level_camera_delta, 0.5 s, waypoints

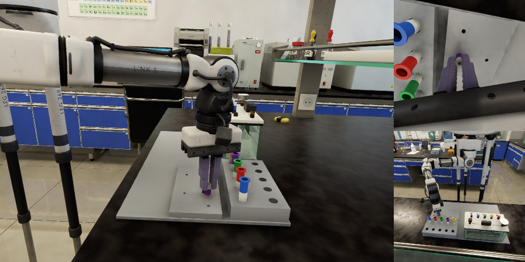R 35 254 454, -1 100 1, -93 0 -37, 10. Base. Camera 302, 1 30 95, 100 -4 0

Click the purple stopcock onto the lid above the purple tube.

R512425533500500500490 B500500500
